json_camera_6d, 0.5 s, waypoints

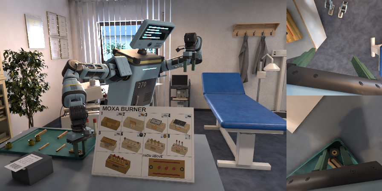R -306 284 1029, 0 98 22, -60 18 -78, 35. L 315 -177 1438, 1 98 21, 62 -17 77, 110. Base. Camera 512, -1 -98 -21
{"right": {"position": [-0.306, 0.284, 1.029], "rotation": [0.799, 0.130, -0.587, -0.601, 0.177, -0.779], "gripper": 0.035}, "left": {"position": [0.315, -0.177, 1.438], "rotation": [-0.786, -0.122, 0.606, 0.618, -0.175, 0.767], "gripper": 0.110}, "base": [0.000, 0.000, 0.000]}

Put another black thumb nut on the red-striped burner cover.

{"right": {"position": [-0.304, 0.270, 1.037], "rotation": [0.812, 0.128, -0.569, -0.583, 0.173, -0.794], "gripper": 0.014}, "left": {"position": [0.315, -0.177, 1.438], "rotation": [-0.786, -0.122, 0.606, 0.618, -0.175, 0.767], "gripper": 0.110}, "base": [0.000, 0.000, 0.000]}
